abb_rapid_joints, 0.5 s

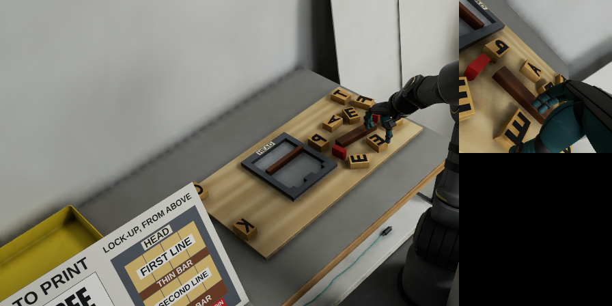R joints 74 25 31 108 26 22 -61, 427 -294 61, 0 0 -100, 98 -18 0, 59, tips 13 3 105, 18 75 105, 3 75 105. Torso joints 522. Base. Camera -239 719 1082, 59 -45 -67, -67 -74 -9
MoveAbsJ [74.5,24.8,30.9,108.3,26.3,22.4,-60.8], vmax, fine, tool0;
g_MoveTo 58.9;
Set_thumb [12.6,3.4,104.8];
Set_index [17.6,74.9,105.4];
Set_middle [3.5,74.9,105.4];
Set_torso [521.9];
Set_base [0.0,0.0,0.0];

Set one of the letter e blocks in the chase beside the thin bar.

MoveAbsJ [74.8,28.5,31.6,109.1,26.6,18.5,-63.0], vmax, fine, tool0;
g_MoveTo 49.8;
Set_thumb [12.6,7.4,104.8];
Set_index [17.6,69.9,105.4];
Set_middle [3.5,69.9,105.4];
